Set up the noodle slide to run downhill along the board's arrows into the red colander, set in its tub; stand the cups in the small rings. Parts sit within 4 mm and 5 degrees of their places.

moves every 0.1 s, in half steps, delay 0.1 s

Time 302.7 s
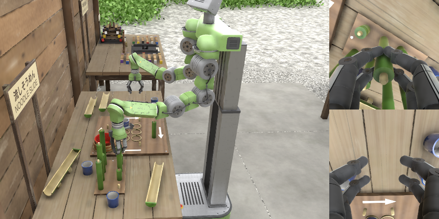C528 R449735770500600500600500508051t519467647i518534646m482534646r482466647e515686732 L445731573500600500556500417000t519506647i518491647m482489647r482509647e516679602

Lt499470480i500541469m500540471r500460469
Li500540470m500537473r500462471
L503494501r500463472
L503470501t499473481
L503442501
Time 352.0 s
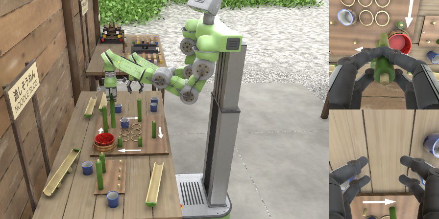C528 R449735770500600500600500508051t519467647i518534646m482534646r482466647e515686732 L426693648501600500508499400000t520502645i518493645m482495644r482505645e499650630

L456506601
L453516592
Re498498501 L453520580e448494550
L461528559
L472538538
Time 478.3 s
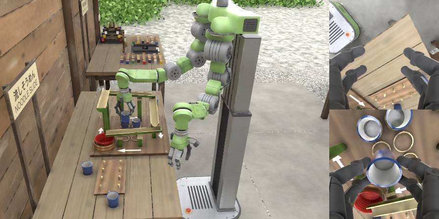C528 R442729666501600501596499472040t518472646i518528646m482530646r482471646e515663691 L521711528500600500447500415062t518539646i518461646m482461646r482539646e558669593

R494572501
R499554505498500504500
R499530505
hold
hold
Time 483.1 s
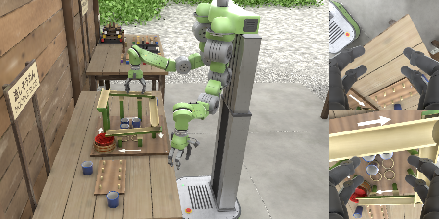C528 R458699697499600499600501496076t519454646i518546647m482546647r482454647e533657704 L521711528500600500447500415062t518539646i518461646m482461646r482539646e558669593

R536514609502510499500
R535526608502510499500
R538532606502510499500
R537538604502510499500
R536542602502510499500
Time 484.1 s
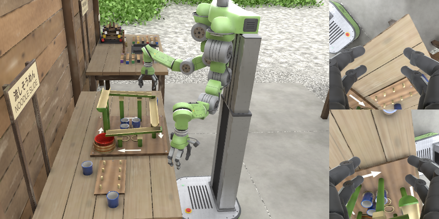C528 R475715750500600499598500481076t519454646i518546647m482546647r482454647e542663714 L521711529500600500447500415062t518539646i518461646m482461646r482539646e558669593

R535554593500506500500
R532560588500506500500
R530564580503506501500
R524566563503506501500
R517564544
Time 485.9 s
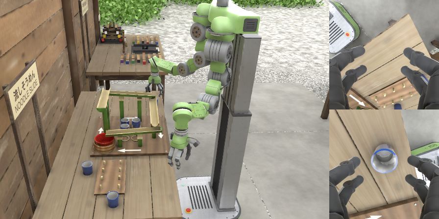C528 R486743779500600500596500474076t519454646i518546647m482546647r482454647e540671725 L521711529500600500447500415062t518539646i518461646m482461646r482539646e558669593

R503538498
R503544498t500505500i500495500m500495500r500505500
R502538499t500505500i500495500m500495500r500505500
R502530499t500505500i500495500m500495500r500505500
R502522499t500505500i500495500m500495500r500505500
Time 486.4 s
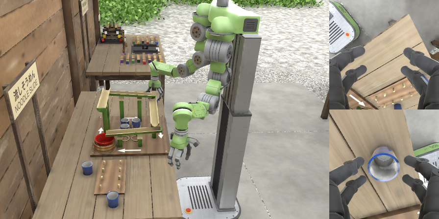C528 R486752778500600500596500474062t519462646i518540647m482539647r482460647e539673725 L521711529500600500447500415062t518539646i518461646m482461646r482539646e558669593

R503510501t500505500i500495500m500495500r500505500
Rt500505500i500495500m500495500r500505500
Rt500505500i500495500m500495500r500505500
R502500499t500505500i500495500m500495500r500505500
Rt500505500i500495500m500495500r500505500
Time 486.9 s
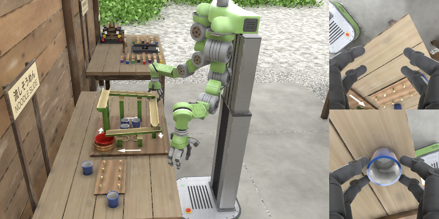C528 R486754778500600500596500474047t519470646i518533647m482532647r482468647e539673726 L521711529500600500447500415062t518539646i518461646m482461646r482539646e558669593

Rt500499500i500495500m500498500r500505500
Rt500499500i500499500m500500499r500505500
Rt500503499i500497499m500496499r500503499
Rt500508499i500492498m500490498r500509498
Rt500511498i500486497m500485497r500513497
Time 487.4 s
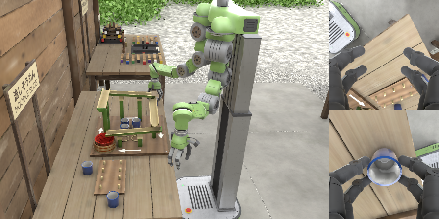C528 R486754778500600500596500474044t519471646i518530647m482531647r482471647e539673725 L521711529500600500447500415062t518539646i518461646m482461646r482539646e558669593

R500494500i500485496m500485496r500514496e498492501
R502472499
R499444494
R492422479m500486497
R482410462500498500500
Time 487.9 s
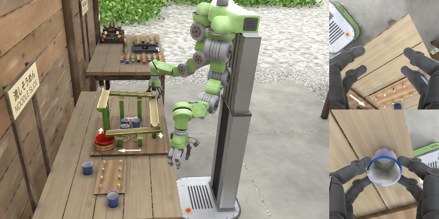C528 R486749778500600500596500474041t519472647i518529646m482529646r482472646e540672725 L521711529500600500447500415062t518539646i518461646m482461646r482539646e558669593

R474408446500494500500
R469410437500494500500
R467414429499494498500
R466418427497494499500
R463420424497494499500
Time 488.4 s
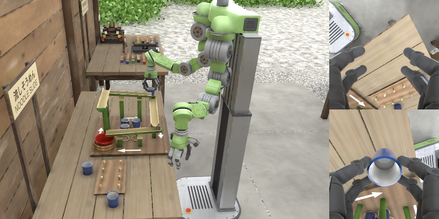C528 R478725762500600501597500478041t519472647i518529646m482529646r482472646e541667718 L521711529500600500447500415062t518539646i518461646m482461646r482539646e558669593

R463422424498492501500
R464424421500492500500
R463426419499492498500
R464428417497494499500
R463430415497494499500
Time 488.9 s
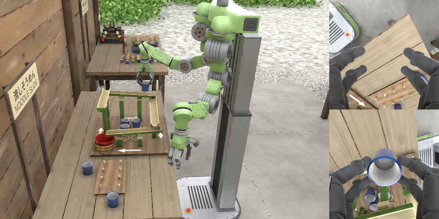C528 R469705742500600501599500484041t519472647i518529646m482529646r482472646e539660714 L521711529500600500447500415062t518539646i518461646m482461646r482539646e558669593

R463434412498492501500
R464440410500492500500
R470452404500492500500
R475464396497492499500
R483478391497492499500
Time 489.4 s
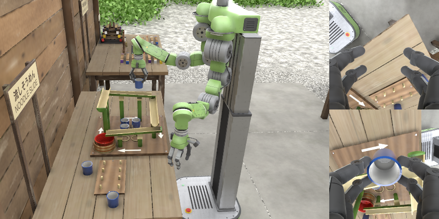C528 R460692721500600501599500490041t519472647i518529646m482529646r482472646e533652710 L521711529500600500447500415062t518539646i518461646m482461646r482539646e558669593

R491490389498492501500
R498504392498492501500
R505518396498492501500
R507540407498492501500e502520476
R507560419498492501500e505524478
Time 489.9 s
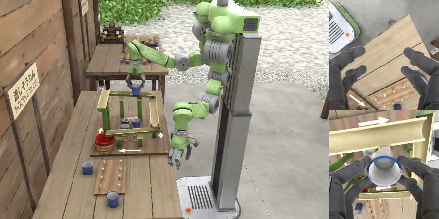C528 R458692691500600501600500498041t519472647i518529646m482529646r482472646e530652702 L521711528500600500447500415062t518539646i518461646m482461646r482539646e558669593

R506580433497492499500
R504592441498492501500
R504600449498492501500
R504604456498494501500
R504606465498494501500
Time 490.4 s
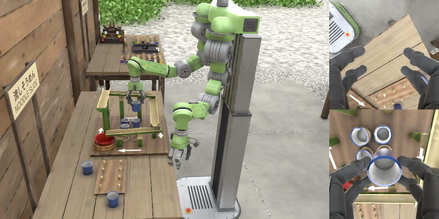C528 R459714674501600501600499505041t519472647i518529646m482529646r482472646e531662697 L521711528500600500447500415062t518539646i518461646m482461646r482539646e558669593

R505604474
R504596484498496501500
R502582492
R501566497
R501550502
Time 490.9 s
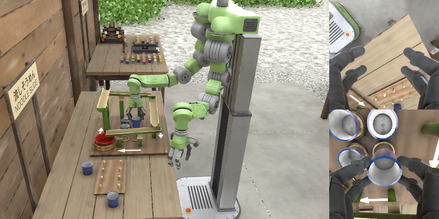C528 R460738668501600501600499508041t519472647i518529646m482529646r482472646e531671695 L521711528500600500447500415062t518539646i518461646m482461646r482539646e558669593

R502528503
R502510503499500503500t499510497i500487497
hold
hold
hold
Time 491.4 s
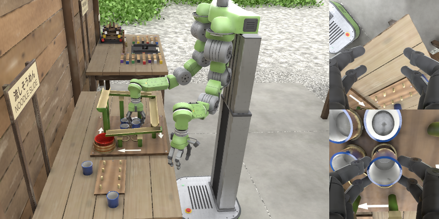C528 R459743668500600500600500508041t518472646i518529646m482530646r482472646e531673695 L521711528500600500447500415062t518539646i518461646m482461646r482539646e558669593

hold
R502498503
R500498504
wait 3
R503508501
R503520501
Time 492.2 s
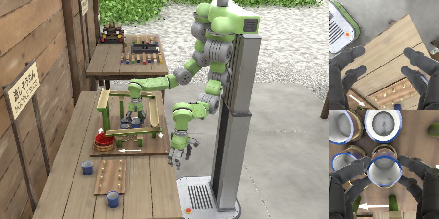C528 R459743668500600500600500508041t518472646i518529646m482530646r482472646e531673695 L521711528500600500447500415062t518539646i518461646m482461646r482539646e558669593

R503526501
R501524502
R503518501
R503512501
R501506502
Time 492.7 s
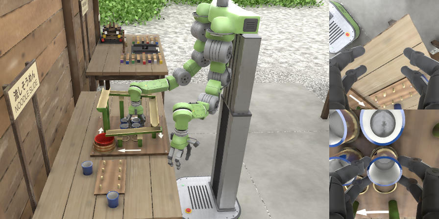C528 R460749668500600500600500508041t518472646i518529646m482530646r482472646e531674695 L521711528500600500447500415062t518539646i518461646m482461646r482539646e558669593

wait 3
Rt500505499i500493499m500493499r500506499
Rt500499500i500499500m500499500r500501500
Ri500501500m500501500r500499500
Rt500499500i500502500m500502500r500499500
Rt500498500i500502500m500502500r500498500
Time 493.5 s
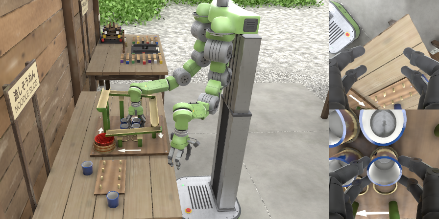C528 R459750668500600500600500508044t518471646i518530647m482531647r482471647e530674695 L521711528500600500447500415062t518539646i518461646m482461646r482539646e558669593

Rt500497500i500503500m500502500r500497500
Rt500497500i500503500m500503500r500497500
Rt500497500i500502500m500502500r500497500
Rm500501500
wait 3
R501474502 L484512496500504500500t500506500i500495500m500494500r500506500
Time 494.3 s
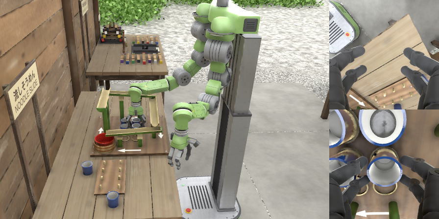C528 R459750668500600500600500508052t518466646i518534647m482534647r482467647e530674695 L521711528500600500447500415062t518539646i518461646m482461646r482539646e558669593

R500446504 L462528488500508500500t500507500i500493500m500493500r500507500
R497422511 L442544481500514500500
R495412522500498500500 L431550479498516501500
R494402532499496498500 L426554477498516501500
R493398542499494498500 L427554476498516501500
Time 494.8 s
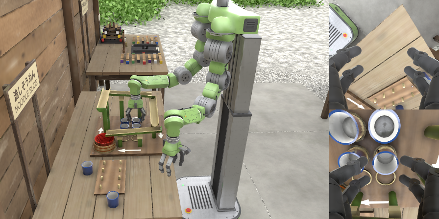C528 R459736670499600500600501508052t518466646i518534647m482534647r482466647e532671696 L510720525501600501440501420074t518545646i518455646m482455646r482545646e553671587

R495398550502494499500 L434550479498516501500
R496400556502494499500 L442542481498514504500
R497406565 L457532486498510504500
R495412573 L468522489498508501500
R493428586 L484512496
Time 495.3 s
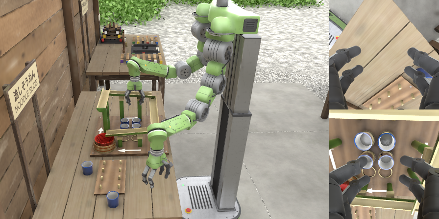C528 R457713680499600500599501513052t518466646i518534647m482534647r482466647e531663700 L495731519501600501431501428075t518545646i518454646m482455646r482545646e543671578

R491444597501502497500 L493502500498502501500
R490466607501506497500
R487482610502510499500
R487504606500510500500
R487520594
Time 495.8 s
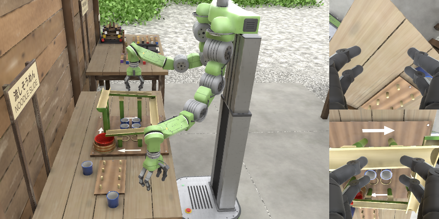C528 R454698706500600500600500509052t518466646i518534647m482534647r482466647e528655706 L492734518500600500429500430075t518545646i518454646m482455646r482545646e541671577

R489538574
R491548555
R493550535
R495540522503498501500
R499524510
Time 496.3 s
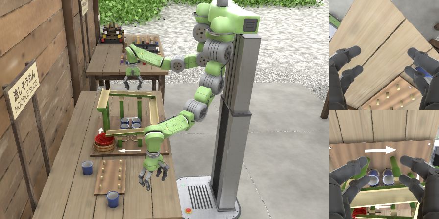C528 R451707723501600499600499507052t518466646i518534647m482534647r482466647e525659712 L492734518500600500429500430075t518545646i518454646m482455646r482545646e541671577

R502508503501498502500
hold
hold
hold
hold
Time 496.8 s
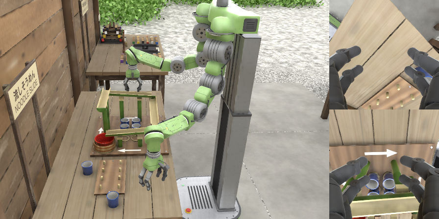C528 R450711725500600500600500508052t518466646i518534647m482534647r482466647e525660712 L492734518500600500429500430075t518545646i518454646m482455646r482545646e541671577

L500498504
hold
hold
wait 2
B506500500
L501500502 B515500500
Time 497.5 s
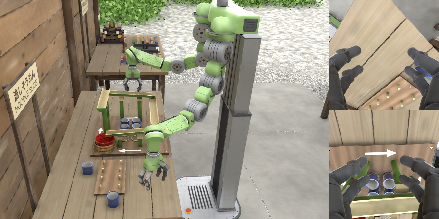C528 R450711725500600500600500508052t518466646i518534647m482534647r482466647e525660712 L492734519500600500429500430075t518545646i518454646m482455646r482545646e541671577

B527499500
L494502501 B537499500
B546500500
B551500500
B553500500
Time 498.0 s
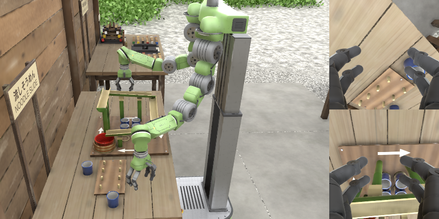C528 R433711724500600500600500508052t518466646i518534647m482534647r482466647e511660711 L475733518500600500429500430075t518545646i518454646m482455646r482545646e527671576

B552499501
B548500501
B542500500
B535500500
B525499500
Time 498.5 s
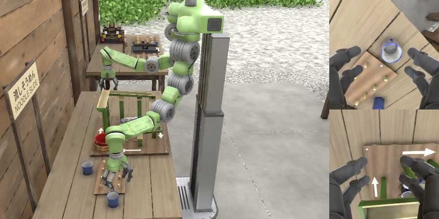C528 R408711722500600500600500508052t518466646i518534647m482534647r482466647e486660709 L450734515501600500429500429075t518545646i518454646m482455646r482545646e502671575

B514500500
hold
hold
hold
hold
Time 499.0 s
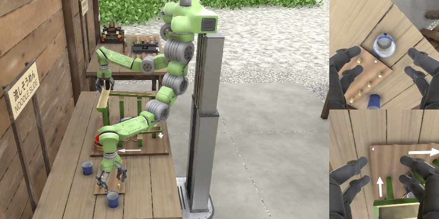C528 R404711721500600500600500508052t518466646i518534647m482534647r482466647e479660708 L445734515500600500429500429075t518545646i518454646m482455646r482545646e495671574

hold
hold
hold
hold
hold
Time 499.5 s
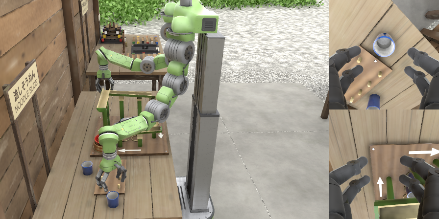C528 R403711721500600500600500508052t518466646i518534647m482534647r482466647e478660708 L445734515501600500429501429075t518545646i518454646m482455646r482545646e495671574

hold
L501526502t500497500i500503500m500503500r500497500
L499554503i500504500m500504500r500496500
L499570505t500493500i500509500m500510500r500490500
L498566504t500499500i500501500m500501500r500499500
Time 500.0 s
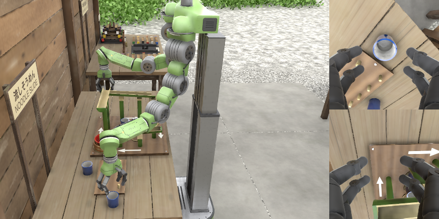C528 R403711721500600500600500508052t518466646i518534647m482534647r482466647e478660708 L445741515501600500429501429070t518543646i518457646m482457646r482543646e495672574

L502556503t500495500i500506500m500506500r500494500
L503542501t500501500i500499500m500498500r500502500
L503528501i500499500
L501520502
hold
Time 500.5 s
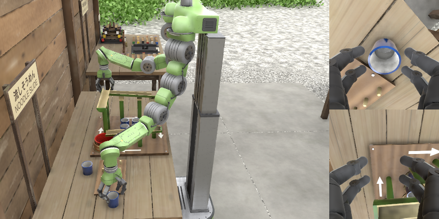C528 R403711721500600500600500508052t518466646i518534647m482534647r482466647e479660708 L445753515500600500429501429065t518541646i518460646m482460646r482540646e494673573

hold
L500498500
hold
Lt500497500i500503500m500503500r500497500
Lt500492500i500508500m500509500r500492500
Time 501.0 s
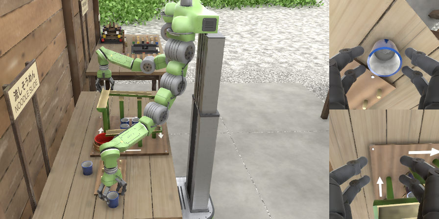C528 R403711721500600500600500508052t518466646i518534647m482534647r482466647e478660708 L445754516501600500429500429065t518541646i518460646m482459646r482541646e493674573

Lt500488500i500512500m500512500r500488500
Lt500488500i500512500m500512500r500488500
Lt500488500i500512500m500512500r500488500
Lt501500500i500501500m500501500r500498500
Lt500497498i500506498m500507498r500494498
Lt500494497i500512496m500513496r500489496
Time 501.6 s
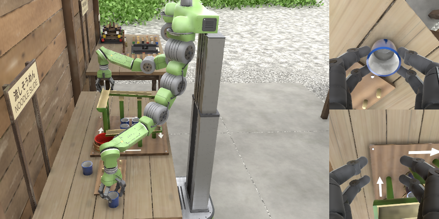C528 R403711721500600500600500508052t518466646i518534646m482534647r482466647e478660708 L445754515500600500429500429042t518529647i518470647m482470647r482530647e493674573

Lt500491497i500513496m500514496r500486496
Lt500492498
Li500511497m500512497
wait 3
L502472503500502500500
L502446511
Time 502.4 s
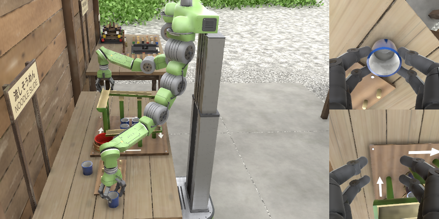C528 R403711721500600500600500508052t518466646i518534647m482534647r482466647e478660708 L445754515500600500429500429040t519528646i518472646m482471646r482530646e493674573

L499436529500504500500
L495442554500508500500
L490446581500512500500
L487452602502514499500
L484460613502516499500
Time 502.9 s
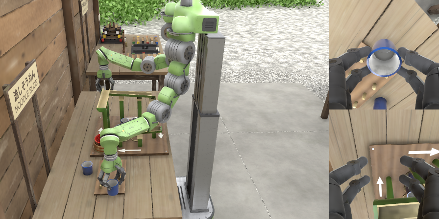C528 R403711721500600500600500508052t518466646i518534647m482534647r482466647e478660708 L443741525500600499425500433040t519528646i518472646m482471646r482530646e497675581

L486466616502516499500
L487470618502518499500
L487474618503518501500
L488476619503518501500
L491476620502516499500
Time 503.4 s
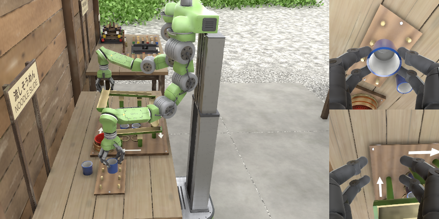C528 R403711721500600500600500508052t518466646i518534647m482534647r482466647e478660708 L439732554500600499417500445040t519528646i518472646m482471646r482530646e505676594

L493474621502516499500
L497472619503516501500
L504472619503518501500
L510472618502518499500
L517470618502516499500
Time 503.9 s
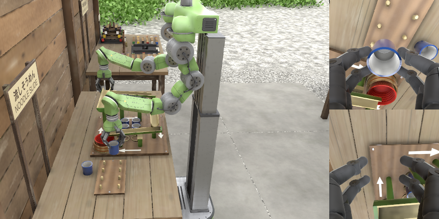C528 R403711721500600500600500508052t518466646i518534647m482534647r482466647e478660708 L437725584500600499409499458040t519528646i518472646m482471646r482530646e512674602

L521470616503516498500
L521472616504516500500e511490507
L520476619503516501500e503494505
L516480619502516499500
L510484620502514499500
